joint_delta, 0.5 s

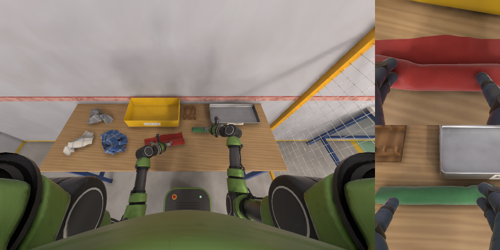R joints 5 -5 104 44 -74 62, 569 -182 100, 64 -1 -77, 7 -99 7, 118, tips 0 -68 146, 12 67 147, -12 67 147. L joints 2 -20 109 41 -60 69, 467 189 41, 57 12 -81, 13 -99 -6, 118, tips 0 68 146, 12 -67 147, -12 -68 146. Torso joints 740. Base. Head 0 58. Camera 100 0 881, 53 0 -85, 0 -100 0

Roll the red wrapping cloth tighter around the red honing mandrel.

R500500500500500500499t500500501i500500499m500500500 L502510492500497499499t500501500i500501500m500501500
